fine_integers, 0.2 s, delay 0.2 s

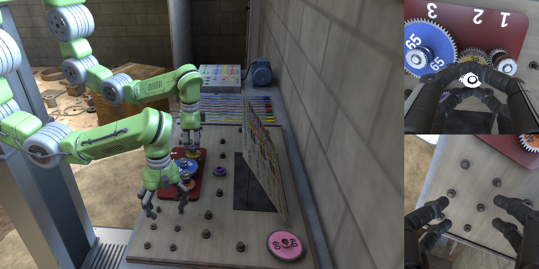R 471 -237 89, 0 0 -100, 87 50 0, 59, tips 18 -38 146, 18 38 147, -18 38 147, -18 -38 147. L 507 47 95, 0 0 -100, -8 100 0, 0, tips 20 2 144, 18 -5 147, -18 -2 144, -18 4 145. Base. Camera 653 -767 656, -11 84 -53, 99 11 -4
47145,-23672,8871,15745,27169,19,5907,1842,-3755,14647,1842,3752,14670,-1842,3782,14671,-1842,-3780,14676,50685,4663,9482,1318,-31377,37,0,1991,227,14396,1842,-532,14680,-1842,-162,14390,-1842,435,14513,0,0,0

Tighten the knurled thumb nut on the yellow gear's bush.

47128,-23638,8879,15745,27167,16,5902,1844,-3774,14649,1842,3745,14650,-1842,3768,14656,-1842,-3847,14678,50700,4712,9620,-13443,-28399,27,0,1795,-2063,12856,1842,3353,11663,-1842,3028,12006,-1842,-3146,11826,-19,-2,1
